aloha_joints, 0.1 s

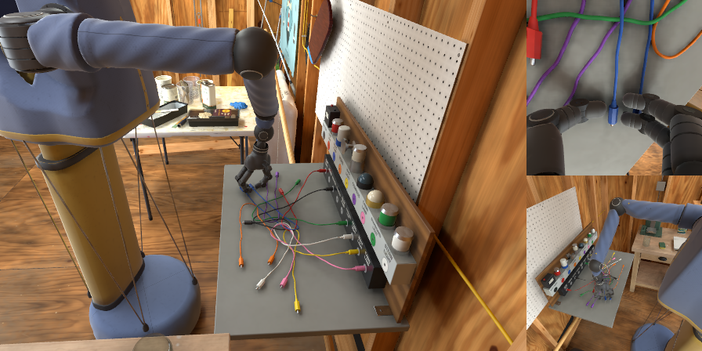R joints 92 -6 -129 98 -52 6 -33, 537 159 6, -16 -7 -99, -69 -71 16, 21, tips 0 -22 158, 15 21 161, -15 21 160. Torso joints 853. Base. Camera 874 -969 837, -21 81 -54, 97 26 1
[1.606, -0.108, -2.256, 1.711, -0.914, 0.111, -0.577, 0.14, 0.000, -0.022, 0.158, 0.015, 0.021, 0.161, -0.015, 0.021, 0.160, 0.853, 0.000, 0.000, 0.000]

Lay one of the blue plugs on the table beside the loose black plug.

[1.605, -0.109, -2.256, 1.711, -0.914, 0.110, -0.576, 0.07, 0.000, -0.017, 0.159, 0.015, 0.015, 0.161, -0.015, 0.016, 0.160, 0.853, 0.000, 0.000, 0.000]
